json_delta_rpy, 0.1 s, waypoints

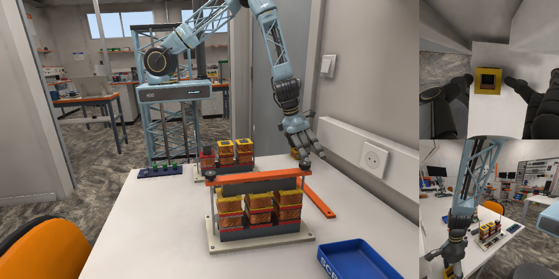R 375 584 36, -2 28 -96, 100 6 0, 66, tips 0 -46 171, 30 124 157, 0 43 174, -30 123 159. Camera 1231 133 430, -94 7 -34, 9 99 -6

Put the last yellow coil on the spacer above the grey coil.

{"arm": {"position": {"x": 0.1, "y": 0.0, "z": -13.0}, "rotation": {"roll": 0.1, "pitch": 0.2, "yaw": 0.6}, "grip": 0.42, "thumb": {"thumb_x": 0.0, "thumb_y": -0.1, "thumb_z": -0.1}, "index": {"index_x": 0.0, "index_y": -0.2, "index_z": 0.2}, "middle": {"middle_x": 0.0, "middle_y": 0.3, "middle_z": 0.1}, "ring": {"ring_x": 0.0, "ring_y": 2.4, "ring_z": -2.4}}}
